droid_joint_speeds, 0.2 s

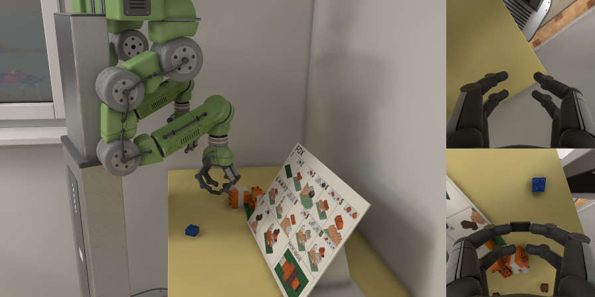R joints 1 -66 48 130 121 147 -8, 213 -196 115, 0 0 -100, -61 80 0, 25, tips 19 -21 131, 18 21 131, -18 15 129, -18 -15 129. L joints -1 -64 69 110 65 -153 6, 276 198 127, -1 0 -100, -50 86 0, 42, tips 19 29 146, 18 -29 147, -18 -29 147, -18 29 147. Torso joints 687. Base. Camera -358 -1206 654, 48 82 -33, 87 -50 1

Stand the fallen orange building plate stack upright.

[0.05, -0.01, -0.01, 0.02, 0.02, -0.02, -0.03, 0.92, 0.000, 0.000, 0.000, 0.000, 0.000, 0.000, 0.000, 0.000, 0.000, 0.000, 0.000, 0.000, -0.03, -0.02, 0.00, 0.02, -0.01, 0.01, 0.03, 0.67, 0.000, 0.000, 0.000, 0.000, 0.000, 0.000, 0.000, 0.000, 0.000, 0.000, 0.000, 0.000, 0.000, -0.130, -0.127, 0.00]
